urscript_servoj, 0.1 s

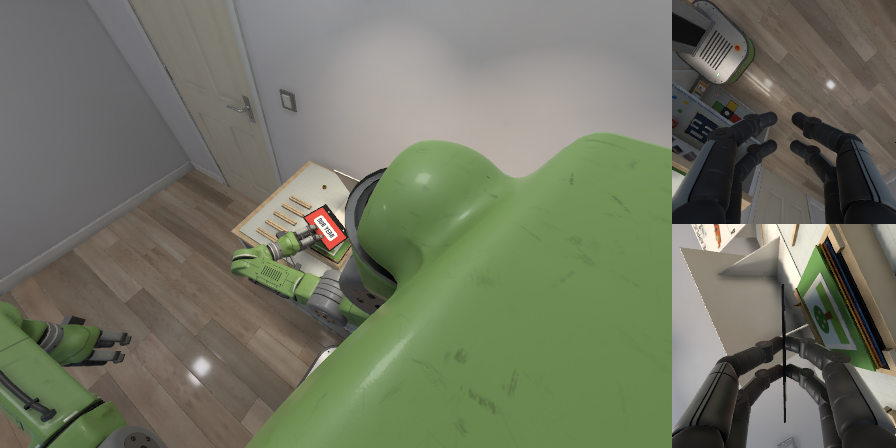R joints -9 -20 66 32 -11 -144 6, 383 -373 150, -29 -92 -26, 38 14 -91, 0, tips 19 -6 145, 18 6 146, -18 7 146, -18 -7 145. L joints 0 -3 78 35 56 -143 -82, 543 200 208, 0 0 -100, 73 68 0, 15, tips 19 16 146, 18 -15 146, -18 -16 147, -18 16 147. Torso joints 831. Base. Head -54 54. Camera 76 -59 817, 34 -47 -81, -81 -58 0
servoj([-0.1500, -0.3563, 1.1552, 0.5553, -0.2001, -2.5106, 0.1023]) # right
rq_move(255) # right
set_thumb([0.019, -0.006, 0.145]) # right
set_index([0.018, 0.006, 0.146]) # right
set_middle([-0.018, 0.007, 0.146]) # right
set_ring([-0.018, -0.007, 0.145]) # right
servoj([0.0055, -0.0550, 1.3619, 0.6148, 0.9751, -2.4876, -1.4256]) # left
rq_move(225) # left
set_thumb([0.019, 0.016, 0.146]) # left
set_index([0.018, -0.015, 0.146]) # left
set_middle([-0.018, -0.016, 0.147]) # left
set_ring([-0.018, 0.016, 0.147]) # left
set_torso([0.831])
set_base([0.000, 0.000, 0.0000])
set_head([-0.9474, 0.9497])

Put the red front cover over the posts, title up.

servoj([-0.2106, -0.4283, 1.1364, 0.5509, -0.2874, -2.4475, -0.0642]) # right
set_thumb([0.019, 0.014, 0.135]) # right
set_index([0.018, -0.022, 0.128]) # right
set_middle([-0.018, -0.023, 0.127]) # right
set_ring([-0.018, 0.022, 0.127]) # right
servoj([0.0055, -0.0542, 1.3607, 0.6150, 0.9745, -2.4866, -1.4262]) # left
set_index([0.018, -0.016, 0.146]) # left
set_base([0.000, 0.000, 0.0004])
